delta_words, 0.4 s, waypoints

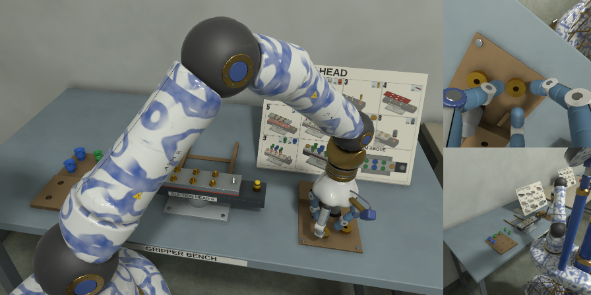R 243 598 527, 0 100 -1, -100 0 8, 37, tips 0 -26 147, 23 13 146, -22 13 147. Base. Camera 1494, 1 59 81, 100 -1 0

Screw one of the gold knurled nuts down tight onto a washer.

R right 1 down 26 away 3 tipaway 0 open 1t500500501i500501500m500500500
